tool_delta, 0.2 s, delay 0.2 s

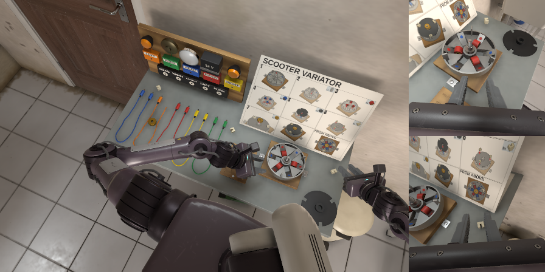R 475 976 313, -13 66 74, 98 0 18, 25. L 188 1000 336, 72 69 7, 10 0 -100, 33. Base. Camera 1093, -1 91 41, 100 1 0

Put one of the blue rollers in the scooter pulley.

R500500500 L459503483474501525500 B500500500
